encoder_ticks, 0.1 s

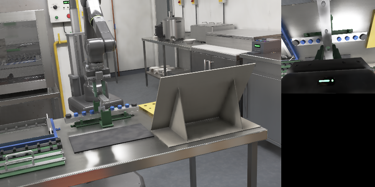R joints 10 24 97 0 58 1, 457 -134 138, 0 0 -100, 19 98 0, 28. Torso joints 470. Base. Camera 1858 -686 524, -85 47 -26, 50 86 -8
2159,2326,3153,2049,2710,2059,28,470,0,0,2048

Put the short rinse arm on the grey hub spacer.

2159,2331,3160,2049,2700,2058,0,470,0,0,2048
